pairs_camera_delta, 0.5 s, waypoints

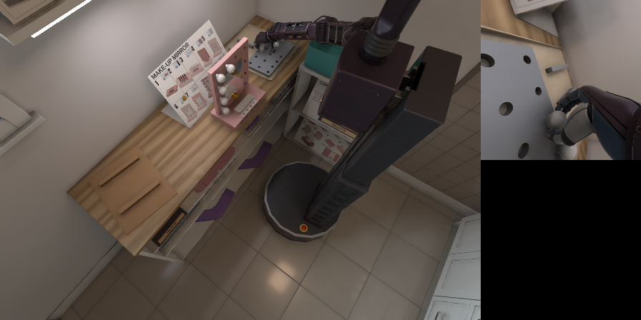R 122 -632 1379, 18 2 98, -94 -29 18, 31, tips 13 17 105, 20 60 105, 5 61 106, -8 34 55, -18 33 50. Base. Camera 1817, -4 -43 -90

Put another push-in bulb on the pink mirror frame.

position x=+0 y=-2 z=-4 rotation rx=+0.0 ry=-0.6 rz=-0.2 grip=-19 thumb thumb_x=+2 thumb_y=+22 thumb_z=-6 index index_x=-1 index_y=-12 index_z=-2 middle middle_x=+0 middle_y=-12 middle_z=-4 ring ring_x=+0 ring_y=+0 ring_z=-3 little little_x=+1 little_y=+0 little_z=-4 | base forward=+0 left=+0 turn_left=+0.0
